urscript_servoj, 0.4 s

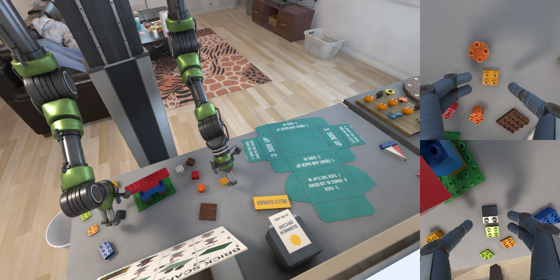R joints 9 -5 71 7 -106 17, 309 -253 47, -3 -6 -100, 90 -43 0, 60, tips 0 -39 145, 12 38 146, -12 38 146. L joints -14 -9 72 -20 -26 -152, 415 156 34, 0 1 -100, 100 -1 0, 60, tips 0 39 138, 12 -38 139, -12 -38 139. Torso joints 838. Base. Camera 783 -97 735, -60 33 -73, 54 84 -6
servoj([0.1596, -0.0875, 1.2423, 0.1304, -1.8427, 0.2957]) # right
rq_move(133) # right
set_thumb([0.000, -0.039, 0.145]) # right
set_index([0.012, 0.038, 0.146]) # right
set_middle([-0.012, 0.038, 0.146]) # right
servoj([-0.2422, -0.1503, 1.2618, -0.3548, -0.4500, -2.6461]) # left
rq_move(134) # left
set_thumb([0.000, 0.039, 0.138]) # left
set_index([0.012, -0.038, 0.139]) # left
set_middle([-0.012, -0.038, 0.139]) # left
set_torso([0.838])
set_base([0.000, 0.000, 0.0000])

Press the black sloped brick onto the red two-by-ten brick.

servoj([0.1630, -0.0394, 1.0966, 0.1251, -1.7463, 0.2785]) # right
rq_move(202) # right
set_thumb([0.000, -0.023, 0.145]) # right
set_index([0.012, 0.023, 0.146]) # right
set_middle([-0.012, 0.024, 0.146]) # right
set_base([0.000, 0.000, 0.0002])
